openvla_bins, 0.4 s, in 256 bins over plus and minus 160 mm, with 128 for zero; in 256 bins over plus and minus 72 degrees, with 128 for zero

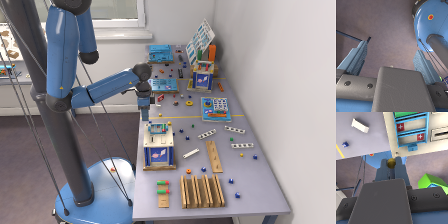R -101 21 1081, 0 79 61, 4 61 -79, 16. L -500 -364 1570, 0 80 60, 30 58 -76, 94. Base. Camera 846, 0 -80 -60

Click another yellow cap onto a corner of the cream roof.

129 130 122 128 128 128 0 128 128 128 128 128 128 255 128 128 128
